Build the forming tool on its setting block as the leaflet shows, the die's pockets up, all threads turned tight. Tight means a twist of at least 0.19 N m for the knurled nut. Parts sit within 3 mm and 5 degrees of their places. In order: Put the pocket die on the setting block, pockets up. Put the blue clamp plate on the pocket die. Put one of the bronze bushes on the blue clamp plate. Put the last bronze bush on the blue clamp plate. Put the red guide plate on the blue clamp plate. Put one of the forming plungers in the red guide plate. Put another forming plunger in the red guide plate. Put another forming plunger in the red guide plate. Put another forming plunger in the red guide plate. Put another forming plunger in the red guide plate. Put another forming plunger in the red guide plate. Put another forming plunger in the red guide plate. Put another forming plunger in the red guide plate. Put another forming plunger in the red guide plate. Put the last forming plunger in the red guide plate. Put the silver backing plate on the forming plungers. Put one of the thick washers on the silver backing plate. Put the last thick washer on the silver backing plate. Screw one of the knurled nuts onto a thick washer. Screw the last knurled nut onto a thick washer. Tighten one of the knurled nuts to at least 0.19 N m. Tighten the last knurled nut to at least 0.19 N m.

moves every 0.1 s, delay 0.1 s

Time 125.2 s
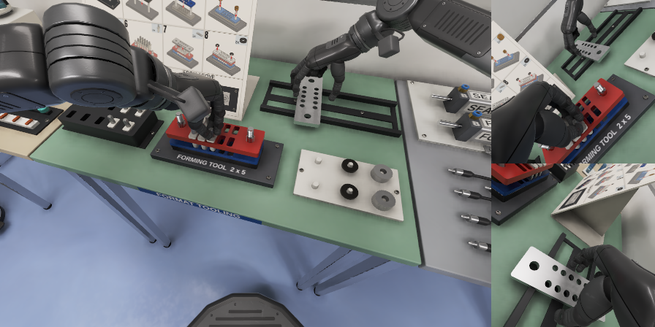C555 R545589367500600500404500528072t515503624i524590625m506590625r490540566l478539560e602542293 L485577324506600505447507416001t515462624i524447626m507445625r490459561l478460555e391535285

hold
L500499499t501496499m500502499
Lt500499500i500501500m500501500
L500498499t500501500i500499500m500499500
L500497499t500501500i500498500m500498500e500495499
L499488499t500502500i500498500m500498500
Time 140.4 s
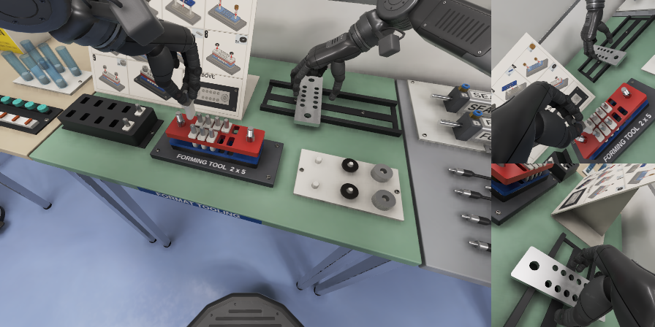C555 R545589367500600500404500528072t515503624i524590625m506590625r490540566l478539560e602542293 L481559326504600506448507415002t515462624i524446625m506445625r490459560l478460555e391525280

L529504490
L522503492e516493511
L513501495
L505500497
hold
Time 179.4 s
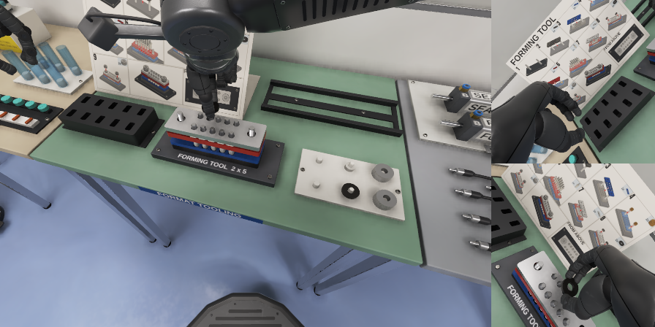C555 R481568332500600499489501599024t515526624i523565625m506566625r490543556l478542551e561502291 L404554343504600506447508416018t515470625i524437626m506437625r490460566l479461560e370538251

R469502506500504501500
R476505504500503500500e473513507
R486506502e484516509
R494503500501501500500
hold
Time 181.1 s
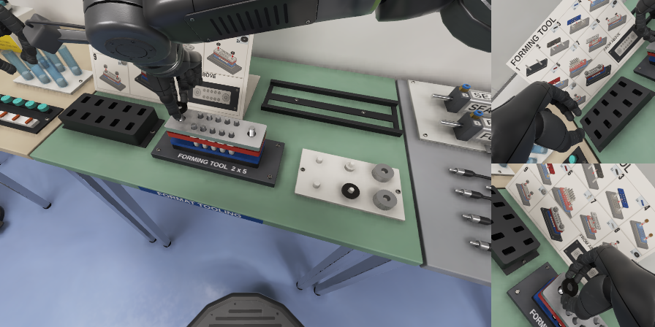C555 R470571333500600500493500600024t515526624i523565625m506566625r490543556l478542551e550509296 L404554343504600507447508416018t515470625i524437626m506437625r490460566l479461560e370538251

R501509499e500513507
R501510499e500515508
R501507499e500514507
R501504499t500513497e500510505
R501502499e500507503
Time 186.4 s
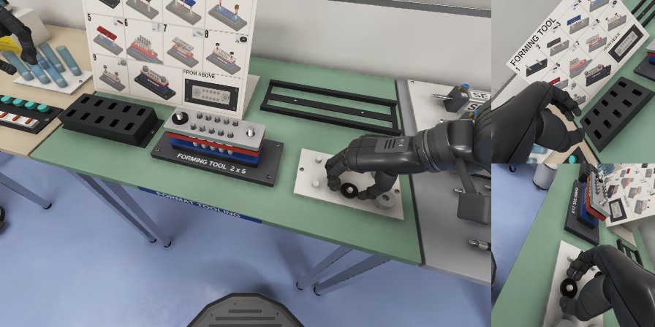C555 R550593302500600500414500551031t515524624i524570625m506570625r490540566l478539559e636546247 L403554343504600507447508416018t515470625i524437626m506437625r490460566l479461560e369538252

Rt500504500i500495500m500495500
Rt500499500i500495500m500495500
Ri500495500m500495500
Rt500505499i500498499m500498499
Rt501514497i499497499m500497498r500500498l501501498
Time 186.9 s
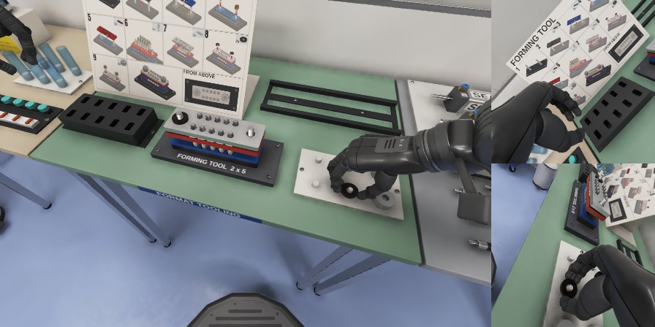C555 R550593302500600500414500552026t515523624i524564626m506564626r490540566l478539559e636546247 L403554343504600506447508416018t515470625i524437626m506437625r490460566l479461560e369538252

Rt502521495i499495498m500495497r500500497
Ri499493498m500493497l501501497
R501497500i499492498m500492497r500500497
R500494500r500500497l500500498
R500486500t501516496r500500497l500500498e501493500
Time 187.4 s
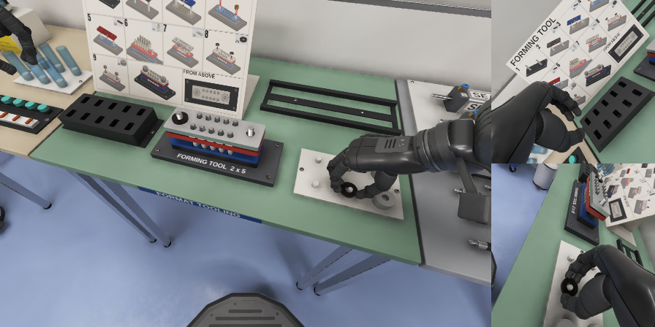C555 R550593302500600499414500552023t516527624i524565625m506565625r490540562l479540556e636546247 L403554343504600507447508416018t515470625i524437626m506437625r490460566l479461560e369538252

R500478499500501500500r500500497l500500498
R499470500500506500500
R498466500500512500500r500501497l500501498
R494465502500517500500
R490466504500520500500
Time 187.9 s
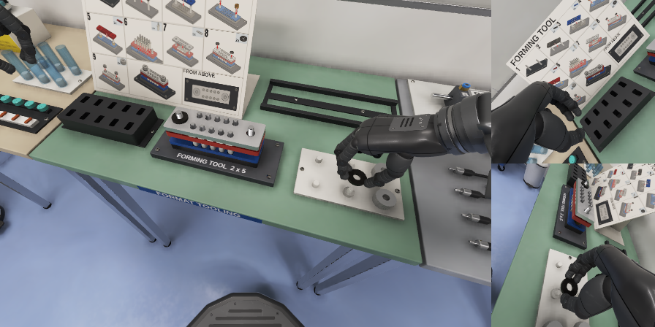C555 R549579302500600500422500562023t516527624i524565625m506565625r490541558l478541553e635541248 L403554343504600507447508416018t515470625i524437626m506437625r490460566l479461560e369538252

R484470507500520500500r500501498l500501498
R479475509500520500500
R474482512500520500500
R472487513500520500500t500517495r499502499e474469536
R470493514500520500500
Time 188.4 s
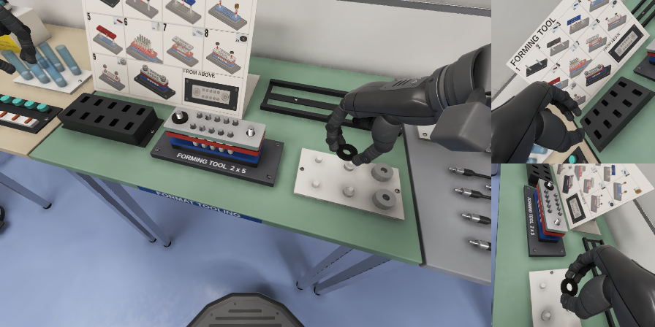C555 R539569307500600499446501584023t516527624i524565625m506565625r490542556l478542551e627530262 L403554343504600506447508416018t515470625i524437626m506437625r490460566l479461560e369538252

R469496514501521500500
R469500514500521500500
R469499514500521500500
R469499514500520500500
R469498514501520500500e454477528
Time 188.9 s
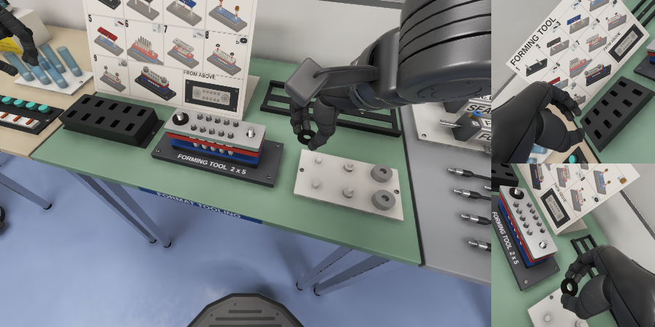C555 R524569315501600499477501597023t515527624i524565625m506566625r490543556l478542551e609518280 L403555343504600506447508416018t515470625i524437626m506437625r490460566l479461560e369538252

R470498514501520501500e452479524
R470499514501520501500e451483522
R471500514500520500500e451487520
R472501513500519500500e452491518
R477503510500515500500e460494513
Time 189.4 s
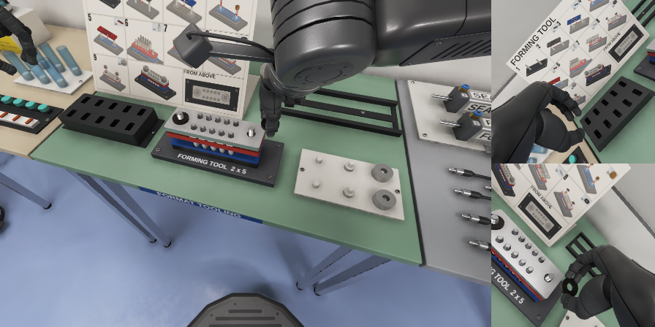C555 R510568322500600499510501599023t515527624i524565625m506566625r490543556l478542551e586510290 L404554343504600506447508416018t515470625i524437626m506437625r490460566l479461560e369538251

R483506507501510500500
R492506503501505500500
R498502501
hold
hold
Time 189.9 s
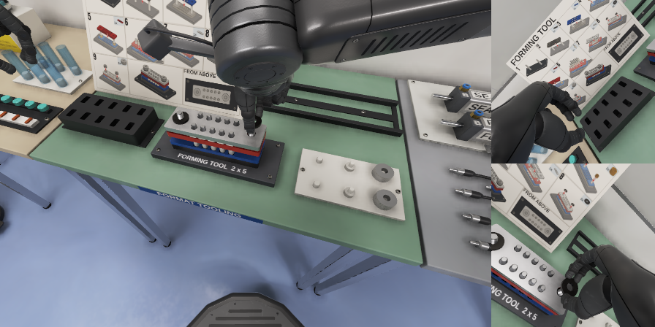C555 R505570324500600500520500598023t515527624i524565625m506566625r490543556l478542551e579509293 L404554342504600507447508416018t515470625i524437626m506437625r490460566l479461560e369538251

hold
R500500497500500501500
R499502496
R499505496
R500507497
R501509498t502516495
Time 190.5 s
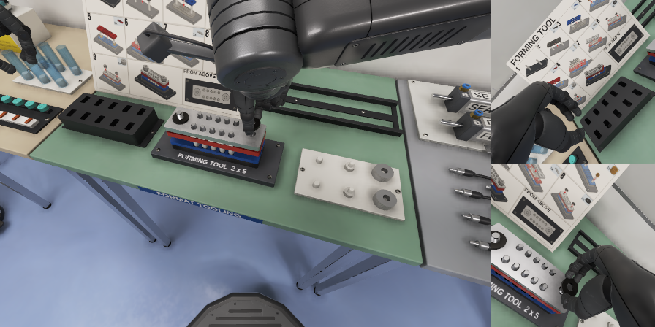C555 R504572323499600500519500598023t515527624i524565625m506566625r490543556l478542551e578510294 L404554342504600507447508416018t515470625i524437626m506437625r490460566l479461560e369538251

R501509499
R501507499
R501505499
hold
hold
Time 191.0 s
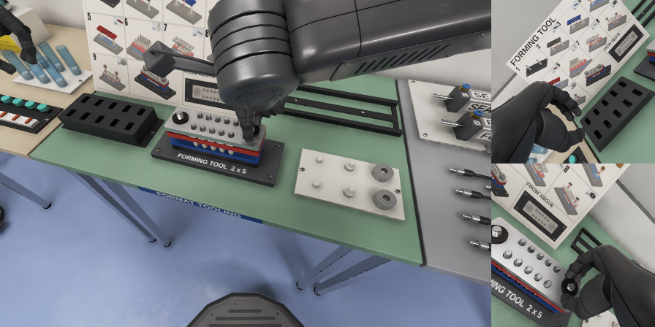C555 R504575323499600500519500598023t515527624i524565625m506566625r490543556l478542551e578512294 L404554343504600507447508416018t515470625i524437626m506437625r490460566l479461560e369538251

hold
R501500499499500500500t501512497i499494498m500494498
Rt500504499i500498499m500498499
Rt500499500i500501500m500501500
R502498499t500499500i500502500m500502500
R510491497500496500500t500499500i500502500m500502500
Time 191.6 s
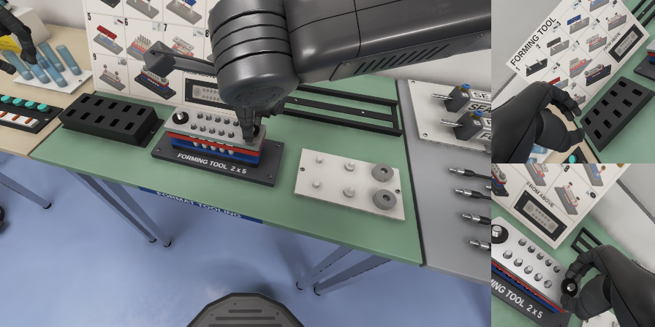C555 R504575323499600500519500598026t515525624i524565625m506566625r490543556l478542551e578512295 L404554343504600506447508416018t515470625i524437626m506437625r490460566l479461560e369538251

R520484496500491500500t500498500i500503500m500503500
R537484493500485501500t500495500i500507500m500506500r500499501l500499501e550502480
R550491490500481501500t500489500i500512500m500511500r500499502e566510472
R560498489500479500500i500511500m500510500r500498506l501498505e575520464
R562502488500479500500m500507500r500499504l501499504e573528457
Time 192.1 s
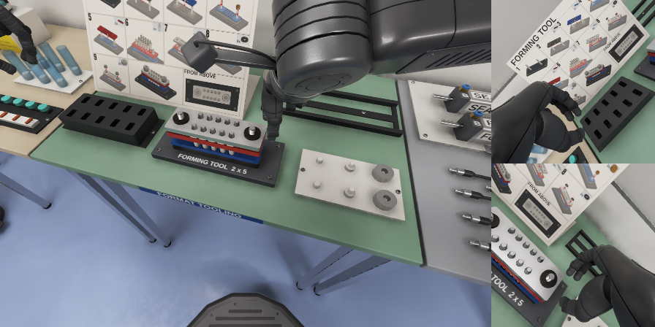C555 R519571320499600499499500600043t515518624i524576625m506576625r490542557l478541552e602515284 L404554343504600507447508416018t515470625i524437626m506437625r490460566l479461560e370538251

R561506488500479500500r500497505e570536451
R559509488500479500500r500498503l501499503e562538445
R559514489500478499500r500499503
R559517489500479499500l501499503
R556520490500480500500r500501502l500500502
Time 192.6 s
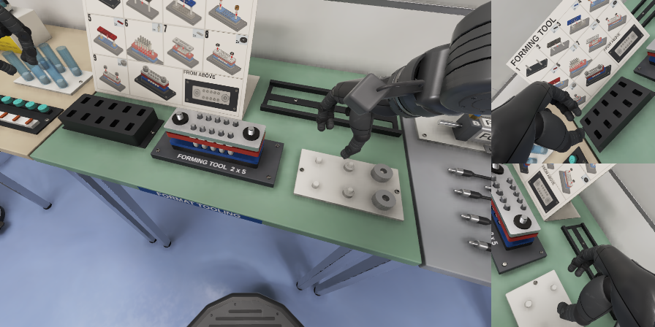C555 R547575315500600499465500594052t515513624i524580625m506580625r490539564l479539558e631533258 L403554343504600507447508416018t515470625i524437626m506437625r490460566l479461560e369538252

R552521490500481500500
R544522492500482500500
R534521493501485499500r500500501
R522520496501490499500
R512519497500494499500
